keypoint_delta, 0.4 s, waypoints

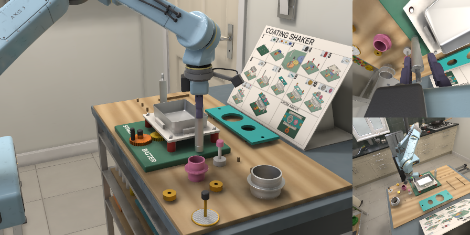R 48 365 923, 1 100 -1, 1 1 100, 32. Camera 1367, -1 38 93, 100 2 0

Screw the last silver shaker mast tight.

R512502505541499522458499481
